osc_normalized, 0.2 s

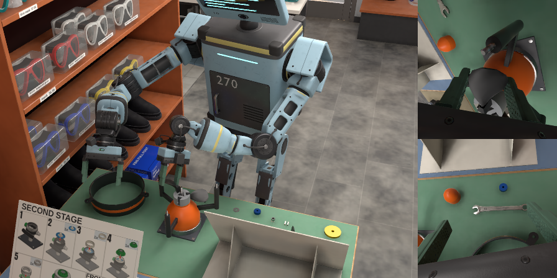R 671 -217 195, 55 22 -81, 38 -93 0, 110. L 515 -44 151, 50 8 -86, -81 41 -42, 50. Base. Camera 1617 802 1259, -71 -44 -56, -52 85 -1

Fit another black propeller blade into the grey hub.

[0.000, 0.000, 0.000, 0.000, 0.000, 0.000, -1.00, -0.001, -0.001, -0.032, 0.000, 0.000, 0.000, 0.27, 0.000, 0.000, 0.000]
